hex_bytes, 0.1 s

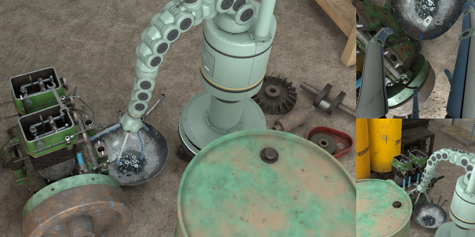R -189 1800 1256, -28 95 -11, 44 2 -90, 182, tips 0 -100 191, 138 -45 165, 59 81 192, -61 84 190, -138 -45 165. Camera 2221, 2 79 62, 100 -3 0

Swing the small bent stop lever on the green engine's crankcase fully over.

8067B37FC800800800000800800800800800800800800800800800800800800800
